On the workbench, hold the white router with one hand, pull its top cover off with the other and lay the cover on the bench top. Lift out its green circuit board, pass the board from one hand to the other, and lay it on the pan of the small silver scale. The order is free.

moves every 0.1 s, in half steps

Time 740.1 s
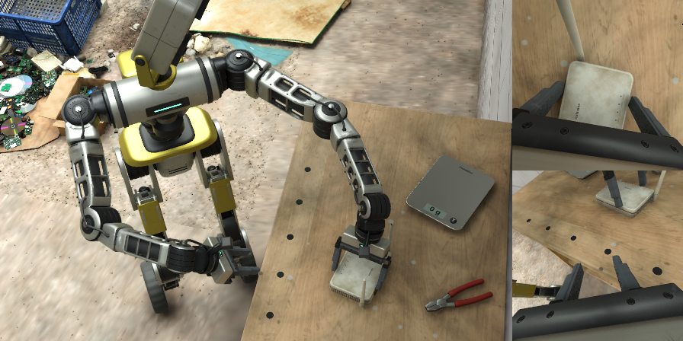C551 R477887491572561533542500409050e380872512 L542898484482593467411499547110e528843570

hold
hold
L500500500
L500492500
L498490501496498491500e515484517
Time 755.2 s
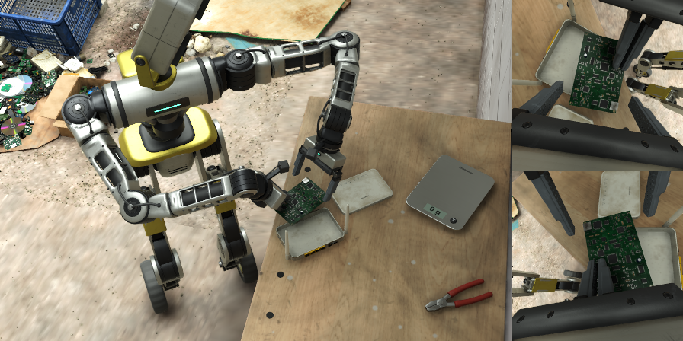C551 R499887542546579541566501425005e405867521 L515883546468591472434500576110e541838632

L499516498
L499520498501500502500
L497520499
L496518497
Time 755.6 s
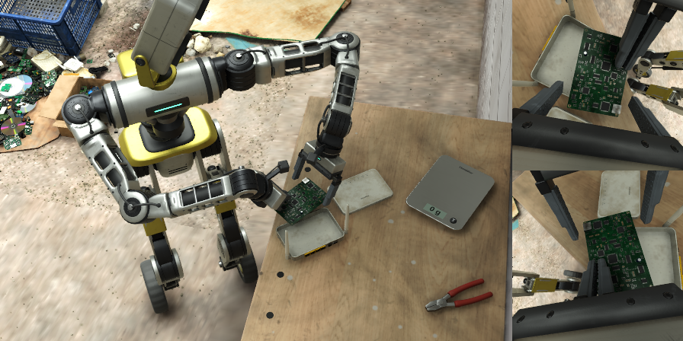C551 R499887542546579541566501425005e405867521 L515887545468591473434499575110e542839632

L498516496
L499510498
hold
hold
L500500500500500500489
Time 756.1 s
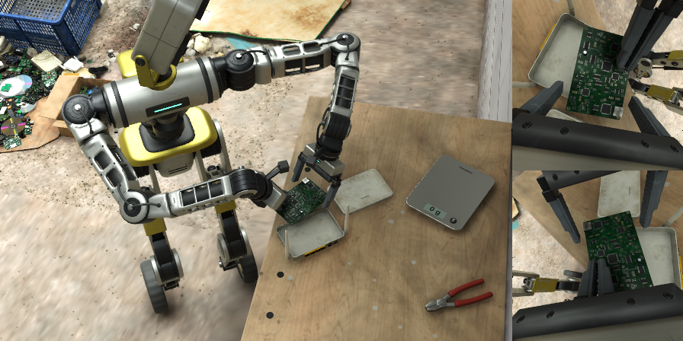C551 R499887542546579541566501425005e405867521 L514889545468591473434499576110e542839632

hold
hold
hold
L500500500500500500485
